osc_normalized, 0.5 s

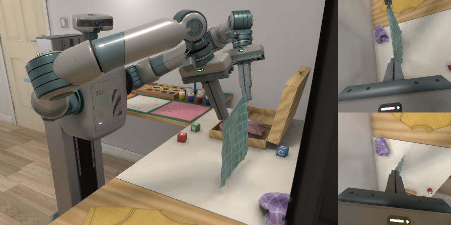R 706 -170 271, 25 31 -92, -97 4 -25, 1. L 704 49 266, 26 -31 -92, -97 -5 -25, 2. Base. Camera 980 -897 549, -49 80 -33, 85 52 -1

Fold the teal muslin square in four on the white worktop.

[0.000, 0.000, 0.000, 0.000, 0.000, 0.000, 1.00, 0.000, 0.000, 0.000, 0.000, 0.000, 0.000, 1.00, 0.000, 0.000, 0.000]
